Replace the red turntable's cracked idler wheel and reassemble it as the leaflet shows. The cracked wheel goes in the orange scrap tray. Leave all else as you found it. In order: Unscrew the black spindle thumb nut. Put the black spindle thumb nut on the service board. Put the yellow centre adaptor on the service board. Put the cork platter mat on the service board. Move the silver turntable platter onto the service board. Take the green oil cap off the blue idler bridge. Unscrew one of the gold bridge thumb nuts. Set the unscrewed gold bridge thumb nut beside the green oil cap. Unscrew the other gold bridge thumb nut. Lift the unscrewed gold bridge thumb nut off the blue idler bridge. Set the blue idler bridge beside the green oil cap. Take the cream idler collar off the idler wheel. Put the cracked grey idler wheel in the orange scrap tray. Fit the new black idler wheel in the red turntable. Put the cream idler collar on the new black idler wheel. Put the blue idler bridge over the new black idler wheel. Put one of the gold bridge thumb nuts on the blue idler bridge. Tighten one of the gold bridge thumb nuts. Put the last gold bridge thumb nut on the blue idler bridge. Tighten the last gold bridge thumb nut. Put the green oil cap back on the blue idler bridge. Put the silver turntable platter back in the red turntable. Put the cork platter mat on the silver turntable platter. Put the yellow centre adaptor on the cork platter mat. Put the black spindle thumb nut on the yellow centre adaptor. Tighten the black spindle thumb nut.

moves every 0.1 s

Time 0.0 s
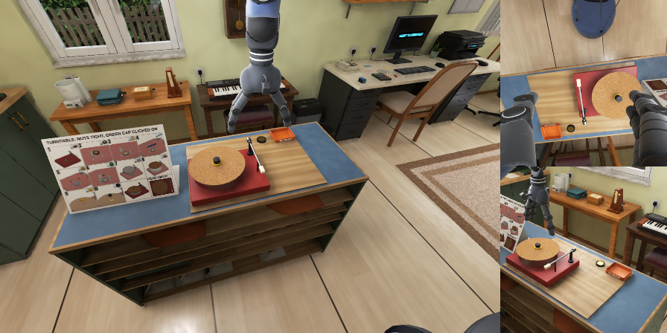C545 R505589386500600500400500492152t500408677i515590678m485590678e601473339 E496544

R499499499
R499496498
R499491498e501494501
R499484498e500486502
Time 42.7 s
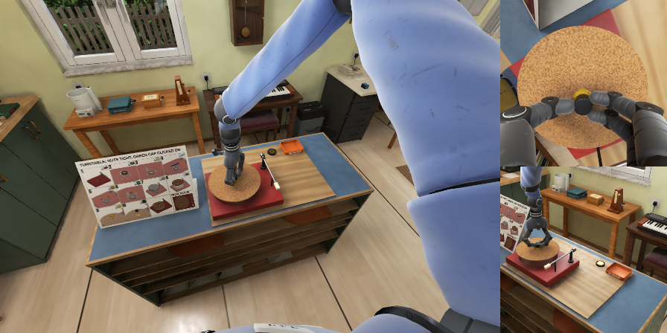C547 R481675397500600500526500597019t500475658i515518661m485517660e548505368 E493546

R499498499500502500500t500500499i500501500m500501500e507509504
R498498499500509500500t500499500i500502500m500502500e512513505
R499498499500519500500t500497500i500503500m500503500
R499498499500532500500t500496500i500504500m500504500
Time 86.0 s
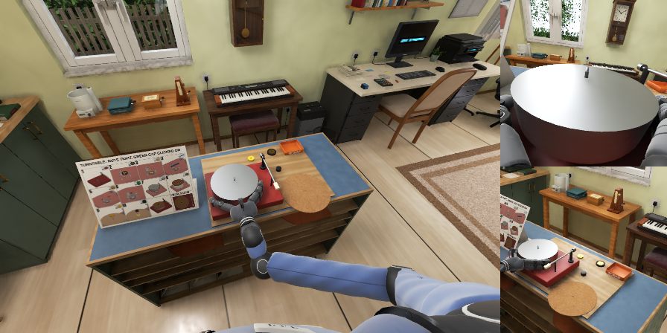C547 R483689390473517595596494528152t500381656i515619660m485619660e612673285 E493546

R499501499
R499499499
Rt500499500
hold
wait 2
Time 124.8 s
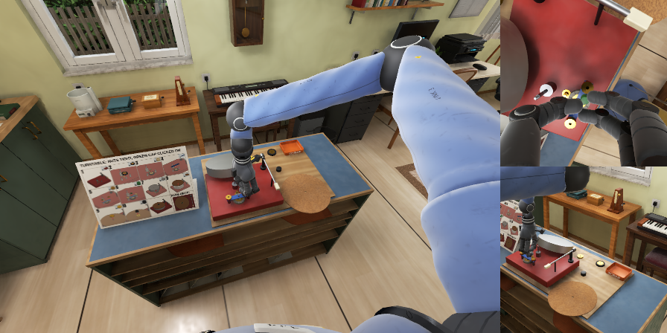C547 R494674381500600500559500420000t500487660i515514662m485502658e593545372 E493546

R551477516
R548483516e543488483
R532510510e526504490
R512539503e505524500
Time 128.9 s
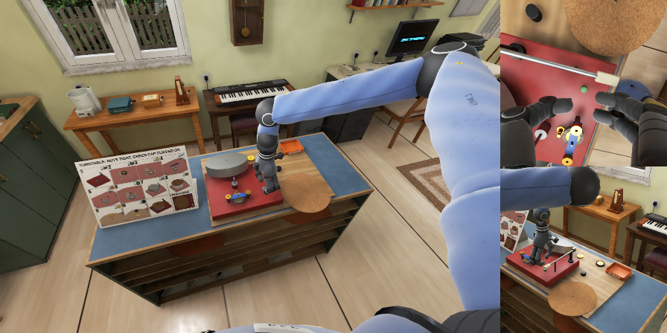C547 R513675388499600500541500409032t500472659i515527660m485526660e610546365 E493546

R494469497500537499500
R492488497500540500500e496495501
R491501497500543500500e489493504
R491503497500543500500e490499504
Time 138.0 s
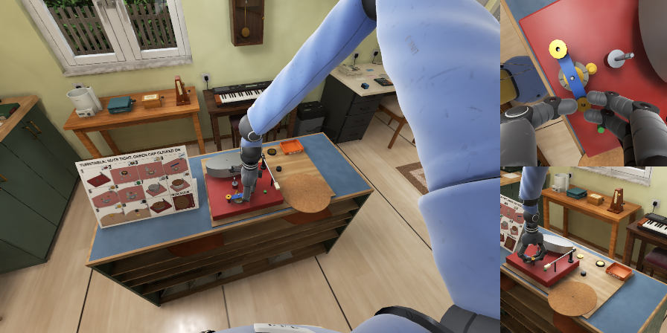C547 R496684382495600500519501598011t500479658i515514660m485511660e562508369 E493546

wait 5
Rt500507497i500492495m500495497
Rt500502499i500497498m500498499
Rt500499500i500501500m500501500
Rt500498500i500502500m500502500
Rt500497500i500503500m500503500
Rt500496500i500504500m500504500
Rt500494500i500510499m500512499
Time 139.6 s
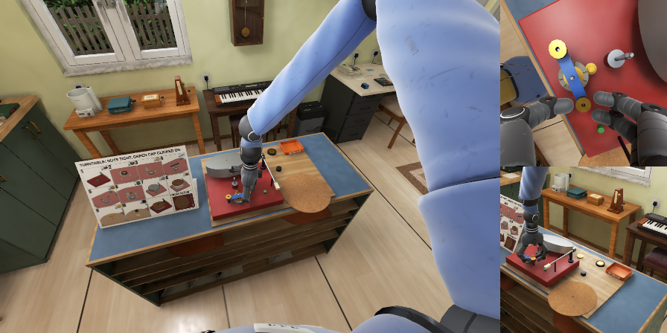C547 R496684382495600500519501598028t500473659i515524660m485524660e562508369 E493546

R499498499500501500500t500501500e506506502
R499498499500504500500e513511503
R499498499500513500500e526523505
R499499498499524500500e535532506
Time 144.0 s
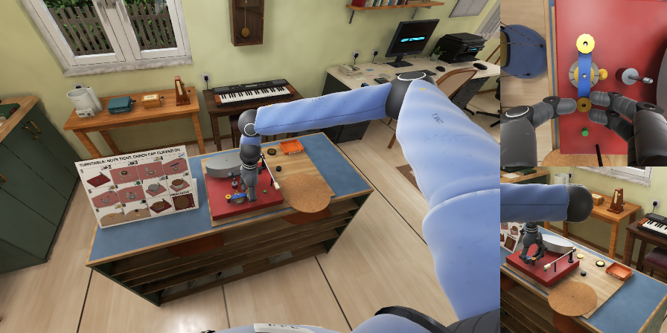C547 R496684382496600500476499597018t500476659i515517660m485518660e601565369 E493546

R499500499500498500500i500495500m500495500
R499499499501491500500i500500499m500495500
R499499498502474500500m500495500e498493501
R499499498502458500500i500501500m500495500
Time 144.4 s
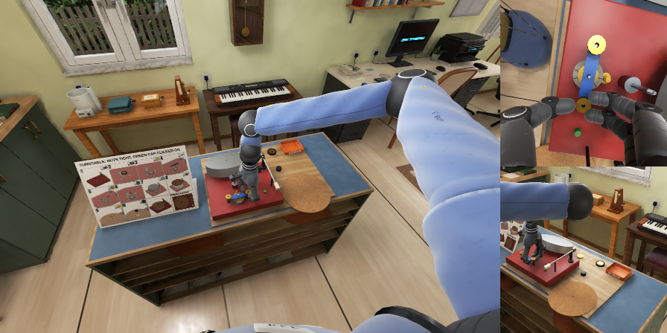C547 R496684382496600501452497588017t500475659i515517660m485512660e600563369 E493546

R499498498502452499500t500504499i500498500m500500499
R499498498502450499500t500507497i500495498m500498498e498489501
R498499498502450499500t500509496i500492497m500496497
R498498498502451500500m500494497e495488502
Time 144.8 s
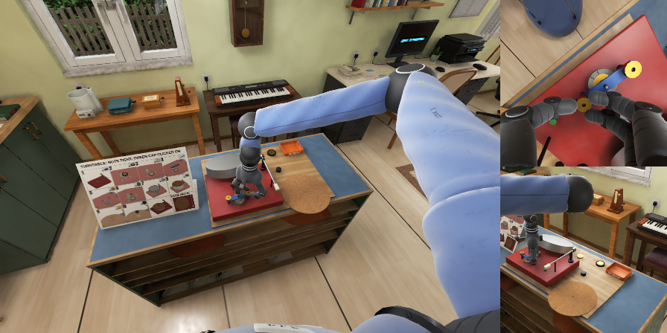C547 R496686382496600501406496534012t500479658i515516660m485512660e599560370 E493546

R499498498502451500500t500508497i500492497m500493497
R500498498502450499500m500494497e497487502
R500498498502451499500
R499498498502451499500e493484502
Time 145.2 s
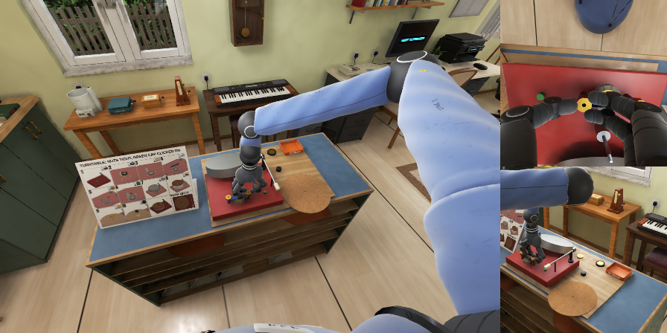C547 R496685382496600501407496464012t500479658i515516660m485512660e597553370 E493546

R500499498502451499500
R500498498502450499500
R500498498502449500500e496487500
R500499498502448500500
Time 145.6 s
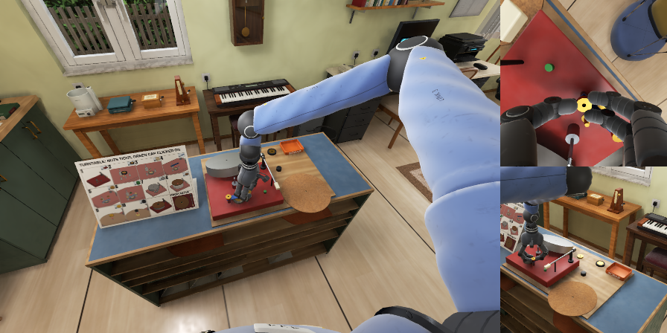C547 R496683382495600500455498411012t500479658i515516660m485512660e594545371 E493546

R501498498502448500500e492485501
R501498498502448499500
R501499499503448499500
R501499499502448500500e492486500
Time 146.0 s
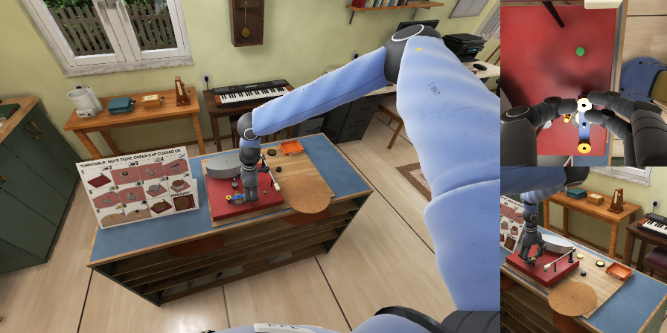C547 R496685382496600501529502404012t500479658i515515660m485512660e590541372 E493546

R501498499502449500500
R501499499502449500500
R501498500502448500500e491484499
R501499500502448500500
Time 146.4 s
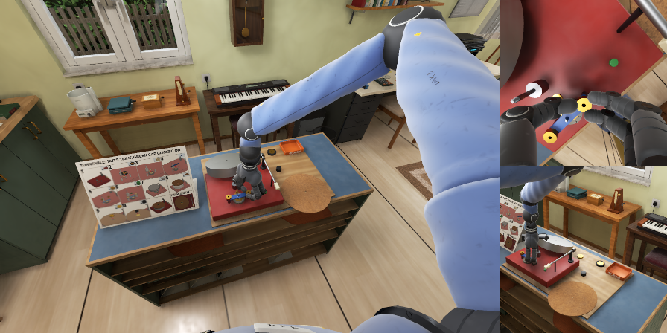C547 R496685381496600500582504442012t500479659i515515660m485512660e586533372 E493546

R501498500502449500500e488483499
R500498500502449499500
R500498500502449499500
R500499500502449500500e488485499
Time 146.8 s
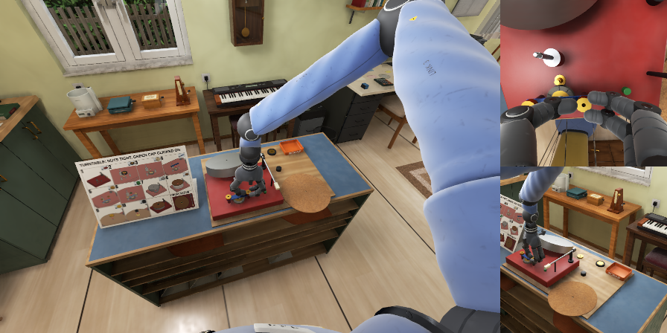C547 R496684381496600500597504523012t500479659i515515660m485511659e580525372 E493546

R500498501502448500500
R499498501502448500500
R499498500502448500500e483485498
R499498500502449500500
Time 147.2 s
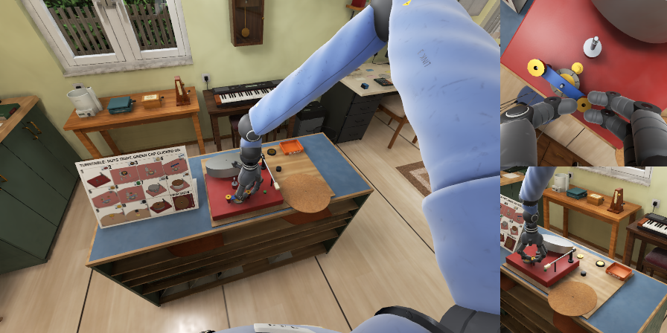C547 R496684381495600500555502584012t500479659i515515660m485511659e573518371 E493546

R499498500502452499500
R498498500502467499500
R498498500501487500500
hold
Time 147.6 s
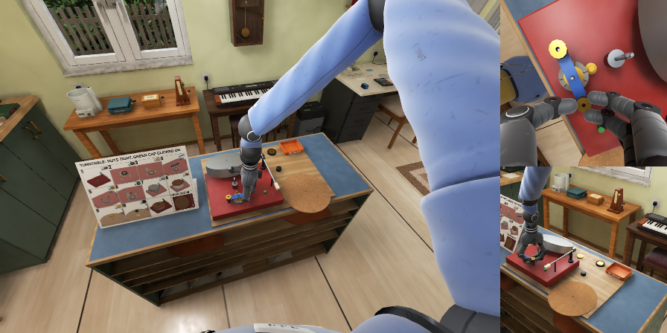C547 R496684382496600501519500598012t500479659i515515660m485511659e569513370 E493546

hold
R498498499500502500500t500506497i500494497m500496499
R498498499500504500500t500502499i500498499m500498500e510511502
R498498499499513500500t500499500i500501500m500501500e524525504
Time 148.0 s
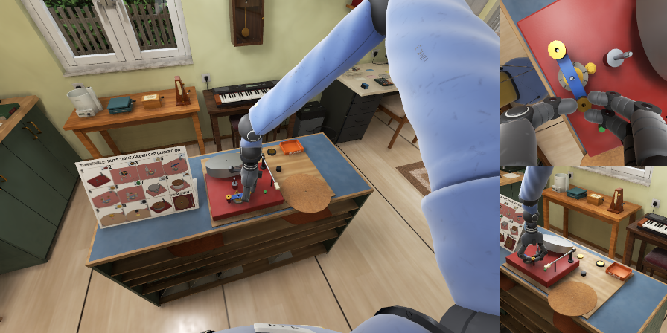C547 R496684381495600501521500598012t500479659i515516661m485512660e570514371 E493546

R499498499499524500500t500498500i500502500m500502499e533534504
R499498499499537500500t500497500i500503500m500503499
R499499499498547500500t500496500i500504500m500503499
R498499499498551500500t500494501i500508500m500510500
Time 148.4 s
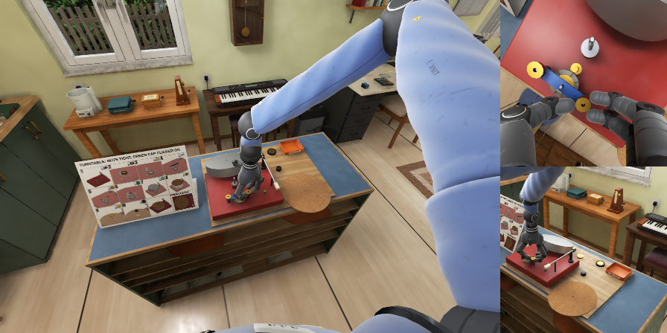C547 R496684381495600500572503570021t500474659i515520661m485516659e581525371 E493546

R499499498498552500500t500496500i500506499
R499499498498552500500t500501499
R499499499498552500500t500503499e511520501
R499499499499551500500
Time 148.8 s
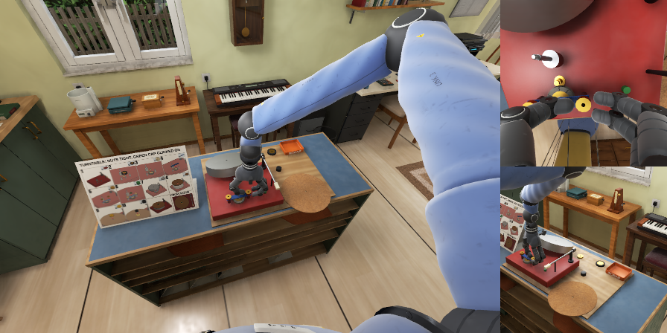C547 R496684381496600500600504500028t500474658i515525660m485524660e587534372 E493546

R499499500499552500500
R499500498498551500500e509518500
R499499499498551501500i500499500
R499498499498549500500
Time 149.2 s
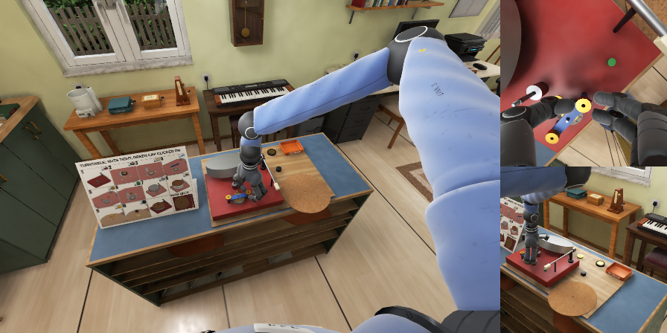C547 R496685382495600500573504432027t500474658i515524660m485524660e592541371 E493546

R500499499498549500500e507516499
R499499498499550500500
R499499499499549500500
R499498499498548500500e507514499
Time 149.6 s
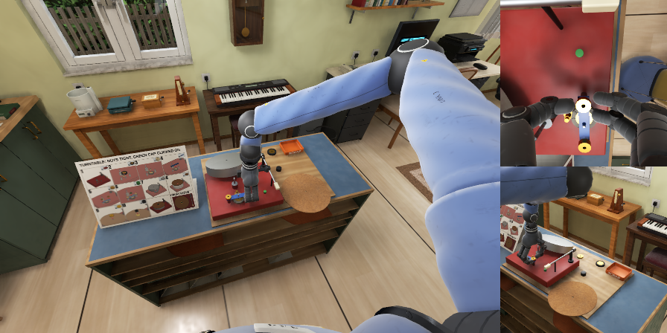C547 R496684382496600501510501401027t500474658i515524660m485524660e595547371 E493546

R499499499498549500500
R498499499498550500500
R499500498498549500500e508517499
R499499499499549501500e506512499
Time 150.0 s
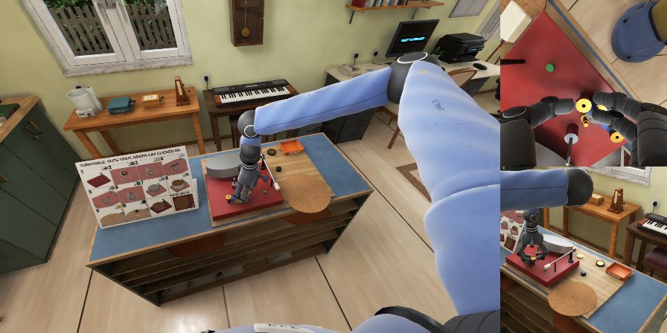C547 R496684382496600500442498419027t500474658i515524660m485524660e597553370 E493546

R500499499499547500500e503504500
R499498499498545500500
R498498499498545500500e503510499
R499500499498547500500
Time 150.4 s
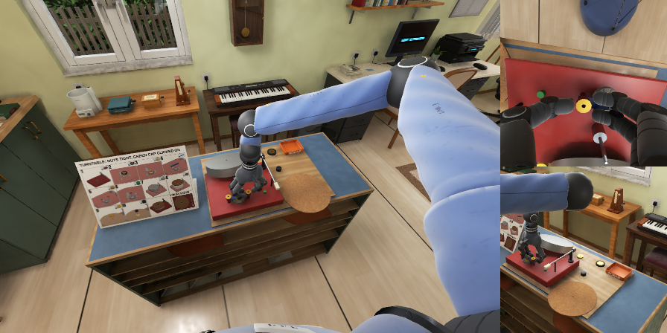C547 R496684382496600500404496473027t500474658i515524660m485524660e598556370 E493546

R500499500499548501500e505511498
R499499499499549501500
R499498498498549500500
R499499498498550500500
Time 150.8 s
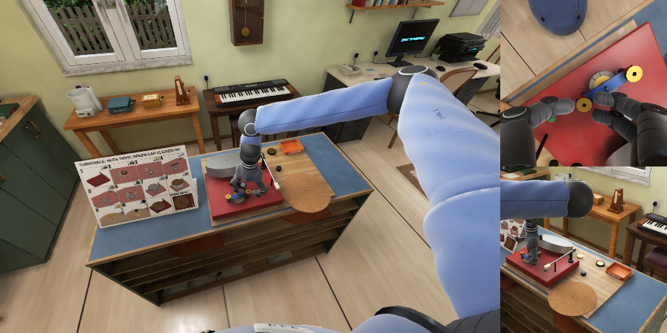C547 R496683382496600500410496543027t500474658i515524660m485524660e600561369 E493546

R499499499498549500500e503513498
R499499499498550500500
R499499499499549501500e505511497
R499500498499547500500
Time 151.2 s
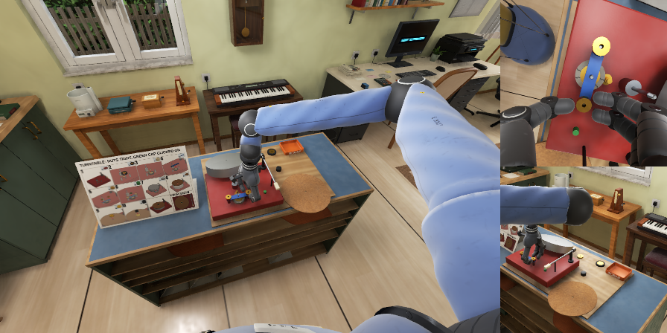C547 R496684382496600500454498589027t500474658i515524660m485524660e601567368 E493546

R499498499499531500500
R499499499499513500500
hold
hold
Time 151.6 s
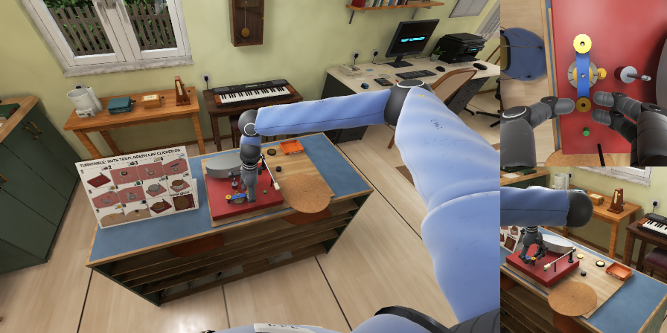C547 R496684382496600500480499598027t500474658i515524660m485524660e602569368 E493546

R499499499t500503500i500497500m500497500e499495501
R499500499t500505500i500495500m500495500e498489502
Re497489502
R499499499501499500500t500498500i500495500m500495500e499491501
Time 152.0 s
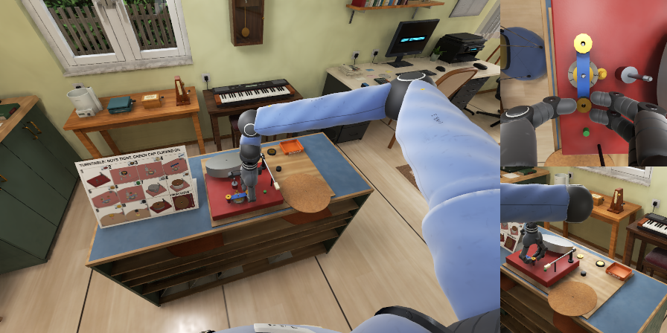C547 R496684382496600500479499598019t500478659i515519660m485520660e601565369 E493546

R499499499501498500500i500495500m500495500e501495500
R499499499500494500500t500498500i500495500m500495500e501497500
R499499499500478500500i500495500m500495500
R499499499501461500500i500501500m500495500e499490501
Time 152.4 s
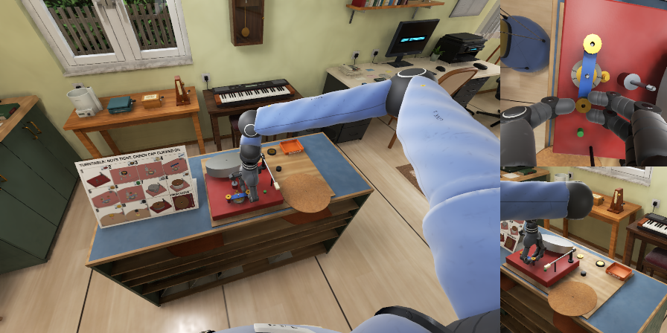C547 R496684382496600500465498594017t500475658i515516660m485515660e600562369 E493546

R499498499502452500500t500502500i500499499m500501500
R499498498502451499500t500505498i500497498m500499499
R499498498502451499500t500508497i500494497m500497498
R499498498502452500500t500508496i500492496m500495497e496488502
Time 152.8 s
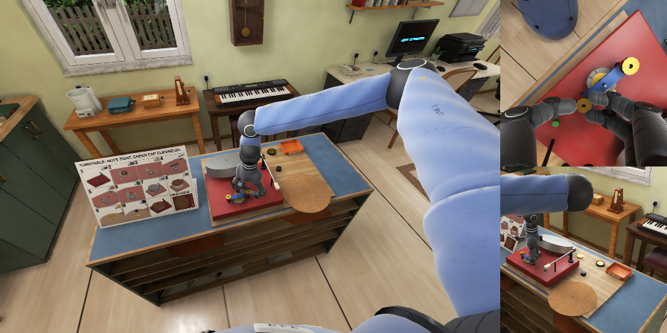C547 R496684382496600500409496541013t500479658i515516660m485513660e598558370 E493546

R499498498502454500500t500507497i500493497e499492501
R500498498502454500500t500507497i500492497m500494497
R500498498502452500500
R500498498502451499500
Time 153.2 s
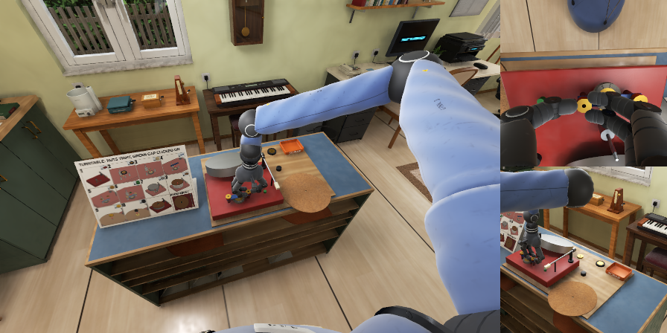C547 R496684382495600500404495473012t500479658i515515660m485513659e598553370 E493546

R500498498502450499500
R500498498502450499500e496487501
R500498498503450500500
R500498498503451500500e494485501
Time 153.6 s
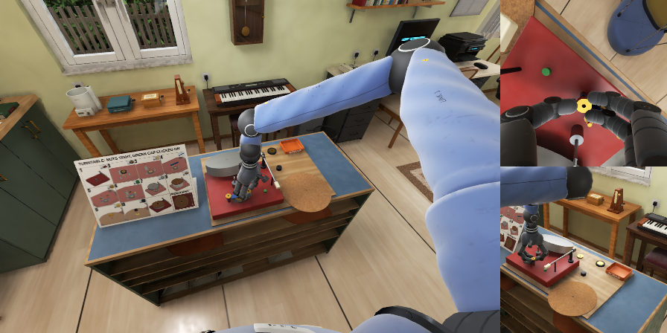C547 R496683382495600501446498416012t500479658i515515660m485513659e595547371 E493546

R500498498502451499500
R500498498502451499500
R500499499502451500500e496486500
R501498499502450500500
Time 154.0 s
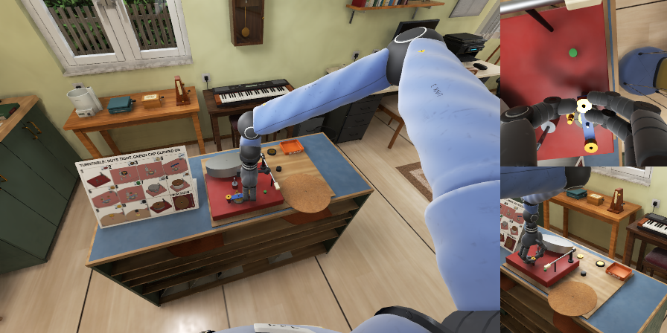C547 R496684381496600500515501401012t500479658i515515660m485513659e592542372 E493546

R501498499502450500500
R501498499502450500500e492485500
R501498499502450500500
R500498499503449500500
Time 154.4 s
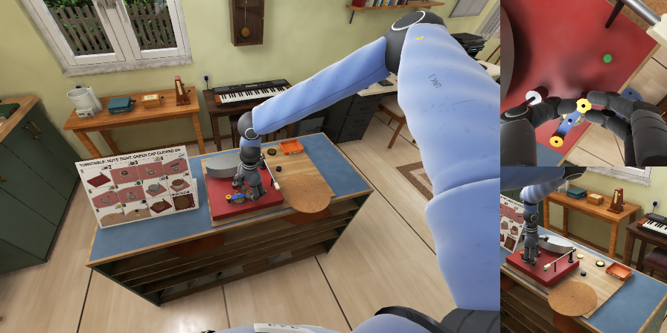C547 R496684381496600500578503438012t500478658i515514660m485512659e588535372 E493546

R500498499503448500500e488485500
R500498500502449499500
R500498500502448499500
R500498500502449500500e489483498
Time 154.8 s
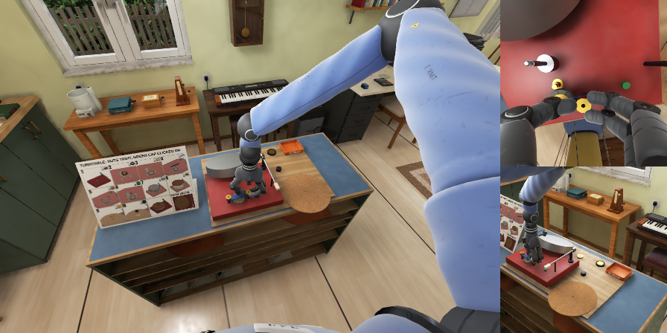C547 R496685381496600501600504509012t500478658i515514660m485512659e582528372 E493546

R500498500502448500500
R499498499502449500500
R499498499502449500500e486485499
R499498499502449500500
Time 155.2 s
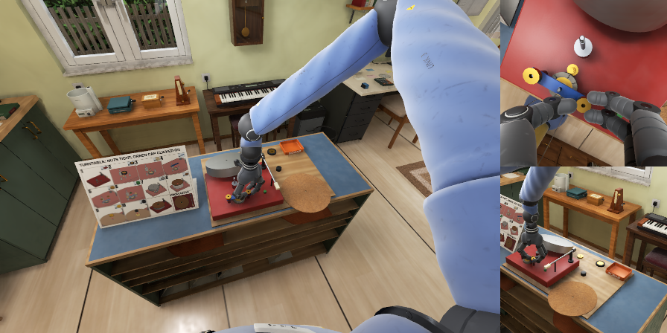C547 R496684381495600501567503574012t500478658i515514660m485512659e576520371 E493546

R499498499502448499500t500508496m500496499
R499498499502455499500
R499498499501474500500e490493499
hold
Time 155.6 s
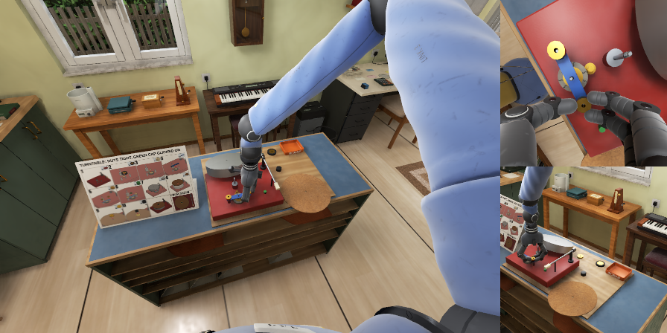C547 R496684381496600501521500598012t500479658i515515660m485512660e570514370 E493546

R499498499500499500500
Rt500506498i500494498m500497499
Rt500504498i500496498m500498499
R499498498500502500500t500501500i500499500m500499500e507507501
R499498498500506500500t500499500i500501500m500501500e515515502
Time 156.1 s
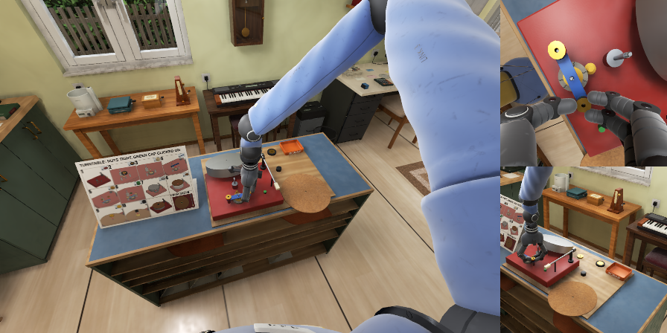C547 R496684381496600501522500598013t500478659i515515661m485513660e571515370 E493546

R499498499499515500500t500498500i500502500m500502500e527528504
R499498499499526500500t500496499i500503499m500503499e532535504
R500498499499539500500t500495500i500507499m500506499
R499499499499547500500t500495499i500507499m500510499
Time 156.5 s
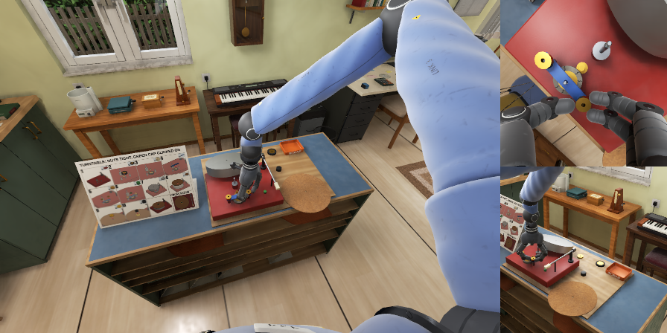C547 R496684381495600500555502583021t500474658i515519660m485517660e581525371 E493546

R498498499498550500500t500499500m500508500
R499499498498552500500t500502500
R499499499498552500500e514518500
R499500499498551501500
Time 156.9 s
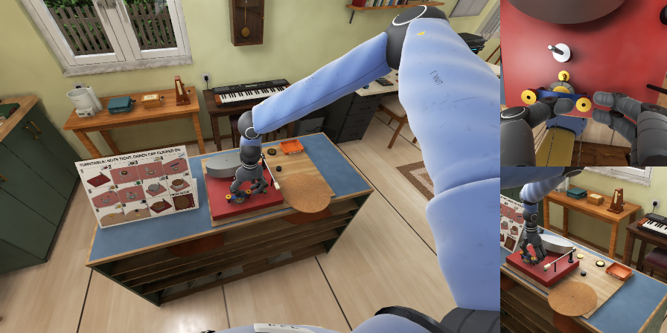C547 R496683381496600500597504524028t500474658i515524660m485524660e587533372 E493546

R499499499498551500500
R499499499498552500500e510517500
R499499499498552500500
R499499499498551500500
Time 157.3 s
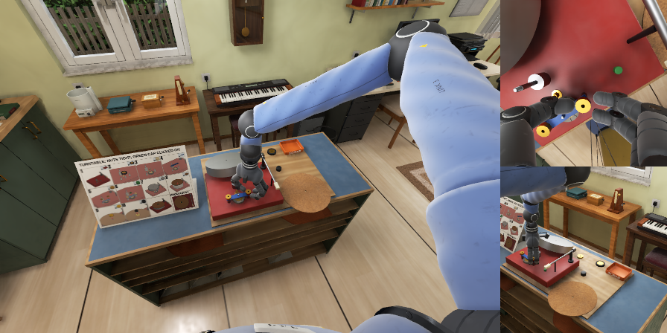C547 R496683382495600500587504451027t500474658i515524660m485524660e591540371 E493546

R499499498498551500500e509518499
R499499499499551500500
R499499499499550500500e508516499
R499499499498549500500
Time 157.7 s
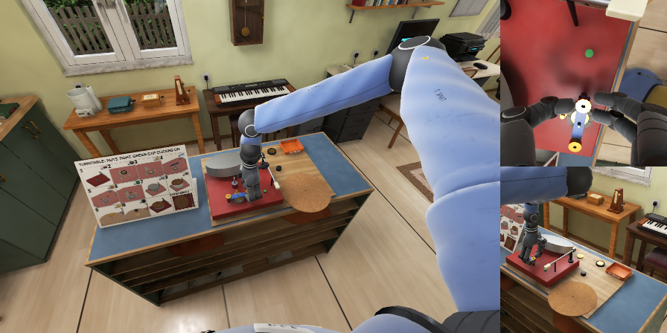C547 R496683382495600501530502405027t500474658i515524660m485524660e595547371 E493546

R499499499498549500500e506515499
R499499498498549500500
R499499499499547500500e506513499
R499499499499545500500
